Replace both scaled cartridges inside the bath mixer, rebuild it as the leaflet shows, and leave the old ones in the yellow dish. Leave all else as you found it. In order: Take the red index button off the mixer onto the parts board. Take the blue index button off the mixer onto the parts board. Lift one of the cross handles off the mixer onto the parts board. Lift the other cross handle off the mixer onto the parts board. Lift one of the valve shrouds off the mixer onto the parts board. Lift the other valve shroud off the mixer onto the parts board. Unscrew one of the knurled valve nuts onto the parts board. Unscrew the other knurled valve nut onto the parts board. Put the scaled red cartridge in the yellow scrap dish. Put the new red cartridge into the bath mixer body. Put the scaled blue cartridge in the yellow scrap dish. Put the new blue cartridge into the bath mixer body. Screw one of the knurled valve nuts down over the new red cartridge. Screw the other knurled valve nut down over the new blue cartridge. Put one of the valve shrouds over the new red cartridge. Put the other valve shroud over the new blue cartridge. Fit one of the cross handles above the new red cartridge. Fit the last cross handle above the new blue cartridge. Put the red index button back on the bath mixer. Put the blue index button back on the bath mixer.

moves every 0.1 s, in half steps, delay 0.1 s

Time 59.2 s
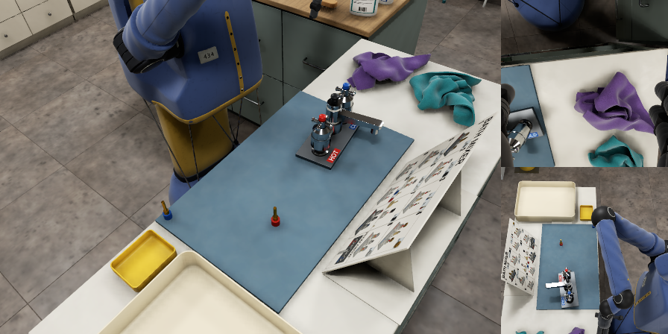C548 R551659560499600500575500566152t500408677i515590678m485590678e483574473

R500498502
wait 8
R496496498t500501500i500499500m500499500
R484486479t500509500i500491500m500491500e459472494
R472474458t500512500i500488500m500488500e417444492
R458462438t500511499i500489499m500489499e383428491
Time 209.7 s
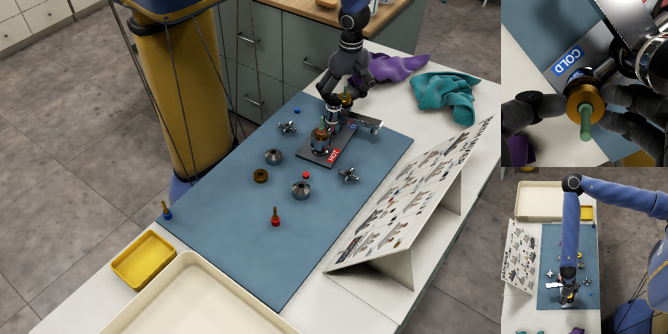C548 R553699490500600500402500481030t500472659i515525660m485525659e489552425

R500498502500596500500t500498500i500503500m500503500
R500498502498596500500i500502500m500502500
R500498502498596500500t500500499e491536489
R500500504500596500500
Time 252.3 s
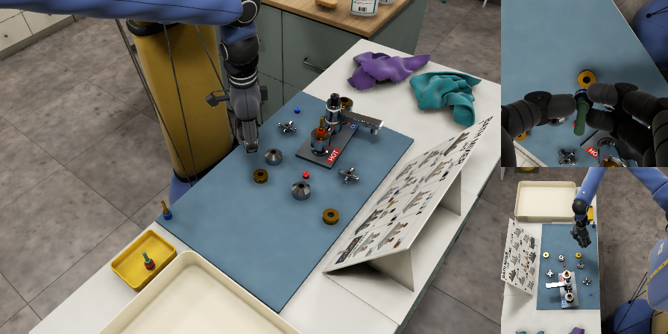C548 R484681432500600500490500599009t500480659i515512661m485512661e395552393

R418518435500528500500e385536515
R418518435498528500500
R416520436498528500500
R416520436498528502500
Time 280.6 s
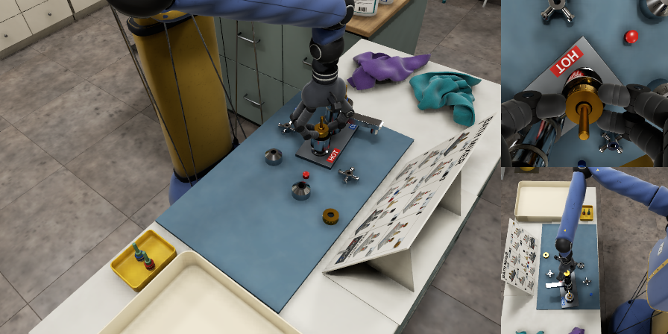C548 R533698457500600500403500475030t500471659i515522659m485523659e454562403

hold
R498498504
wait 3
R498498504500508500500
R498498504500542500500t500506498i500496499
R498498504500576500500
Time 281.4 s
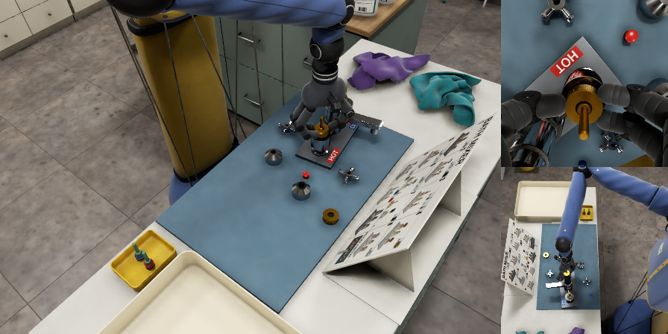C548 R533698457500600500403500478030t500471659i515522660m485524659e454562402

R498498504500594500500
R498498504500598500500
R500498504500596500500e489522495
R500498504500596500500
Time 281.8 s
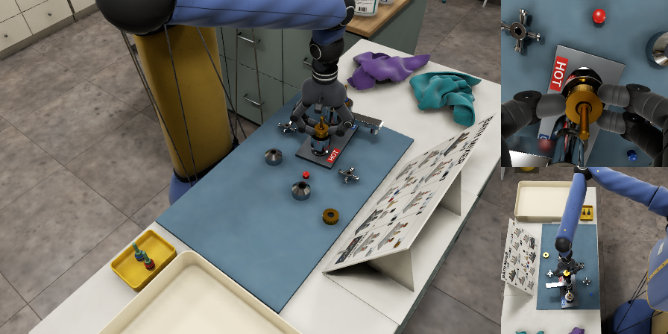C548 R533698457500600500409500541030t500470659i515522660m485523659e451568401

R500498504500598500500
R500498504500596500500e490530497
R500498502500584500500t500504499i500497499m500497499
R500498502498548500500t500501500i500499500m500499500
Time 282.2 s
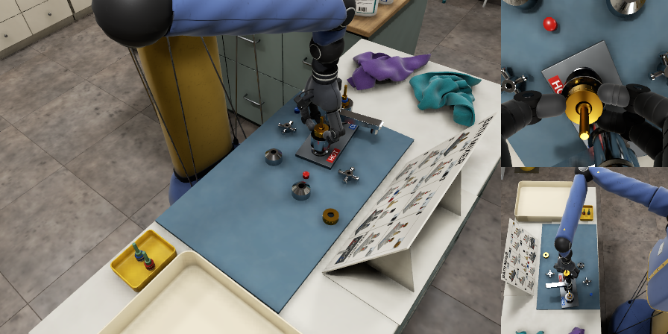C548 R533698458500600501459500591030t500471659i515522660m485524660e450573401

R500498502498502500500t500499500i500501500m500501500
R500498502500452500500t500497500i500503500m500502500e506486501
R500498502500418500500t500497500i500504500m500503500
R500498502500406500500
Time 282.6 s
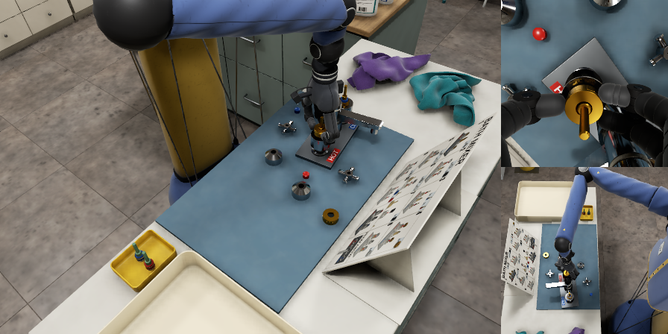C548 R533698458500600500464500593033t500469659i515524660m485525660e450573401

R500496504500404500500
R500496504500404500500t500501500i500503500m500501500e511474505
R500498504500404500500t500502500m500501500
R502496504500404500500m500501500
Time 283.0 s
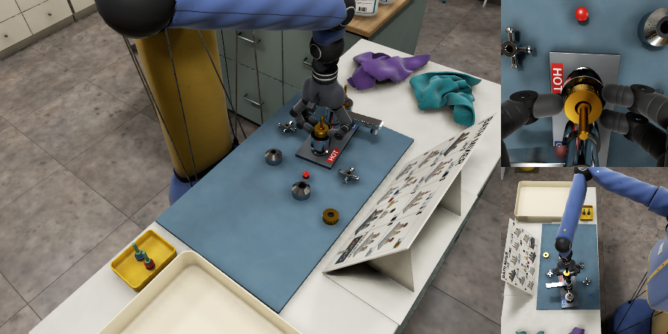C548 R533698458500600500411500546037t500467659i515527660m485527660e452568401

R500498502500404500500e506476503
R498498502500424500500t500506499i500495499m500495500
R499496506500462500500t500501499i500498499m500499500
R499498508t500503498
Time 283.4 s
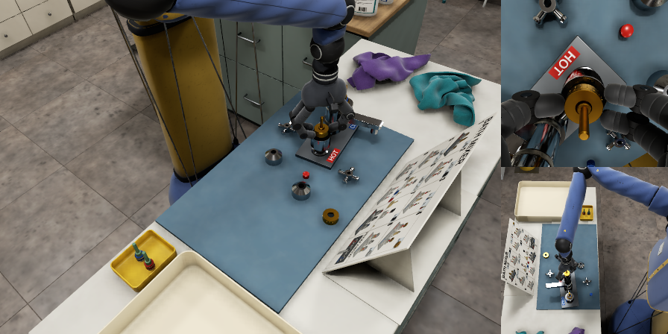C548 R533698458500600500402500481036t500469659i515528660m485527660e454562403

Rt500504498i500499499m500499499
R498498504500522500500
R498498504500560500500t500503499m500499499
R498498502500588500500t500504499e485528493
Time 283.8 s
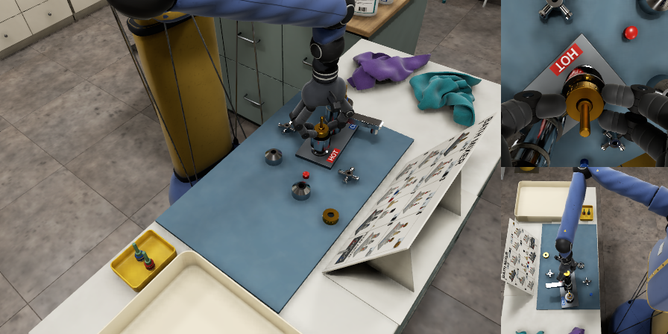C548 R533698458500600500402500482032t500471658i515526659m485525659e454563403

R498498500498598500500t500504498i500498499m500499499
R496498500498598500500t500505498
R496498502500598500500e485526493
R496498502500598500500m500499500
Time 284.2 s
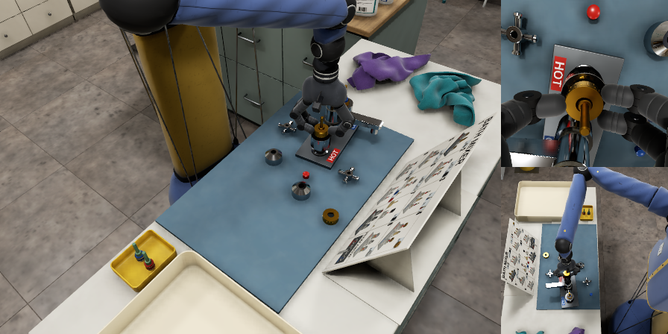C548 R533698458500600500412500548032t500471659i515525659m485525658e452569401

R496498504500598500500i500499500
R496500504500596500500t500506498i500498500m500498500e490528497
R499498506498568500500t500503499i500499500m500499500
R499498506498528500500t500499500i500501500m500501500
